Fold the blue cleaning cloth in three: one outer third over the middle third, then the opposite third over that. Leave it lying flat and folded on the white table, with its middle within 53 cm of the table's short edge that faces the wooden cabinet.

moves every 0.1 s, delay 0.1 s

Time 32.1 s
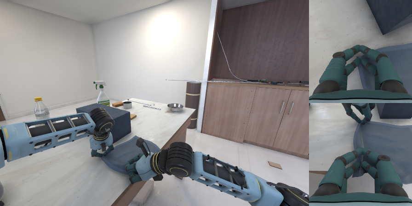C517 R479593342430558542551500586000t519498632i519508632m481509632r481492632e588589306 L441594368472587541584501554000t519504631i519495633m481493632r481510632e418539279

R482497487 L486498490
R474495481500502500500 L479497485501498500500
R467495475500504500500 L474497481500496500500
R463496472501505500500 L470497478500494500500
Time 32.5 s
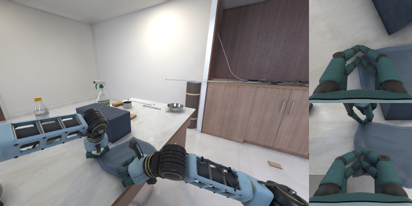C517 R473592337430558542552500585000t519498632i519508632m481509632r481492632e583589307 L436593364472586542583500555000t519504631i519495633m481493632r481510632e414538275

R461498470501506500500 L469498477500493500500
R460499470500507500500e451499510 L468498476500492500500
R460499469500507501500 L468499476500492500500
R460499469500507501500 L468500476499492500500
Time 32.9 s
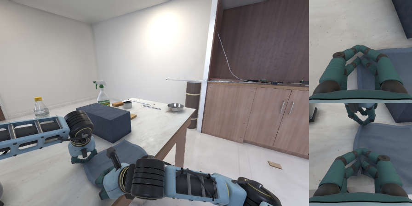C517 R460592328434558548559500581000t519498632i519508632m481509632r481492632e568590311 L426593356469586540578500562000t519504631i519495633m481493632r481510632e406536269

R461499469 L469500475499493500500
R464499470 L470500475499494500500
R467500471500499500500e462496496 L471499474
R470500472500496500500e469495496 L472499474500498500500
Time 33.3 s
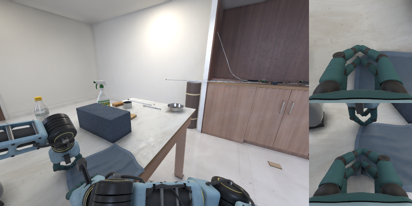C517 R448591319436558551563500578000t519498632i519508632m481509632r481492632e550590312 L416593349466586537574500567000t519504631i519495633m481493632r481510632e398536262

R473500473500493500500 L473499474
R476499475501493500500 L475500476e482503475
R481499480500494500500 L481500480
R487499486500496501500 L487499486
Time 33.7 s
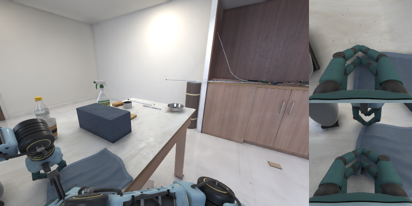C517 R438592309434558547558500582000t519498632i519508632m481509632r481492632e540588310 L406593340466586537573499569000t519504631i519495633m481493632r481510632e391537252

L494499492
R498500497
R500499498500499500500
R501499499
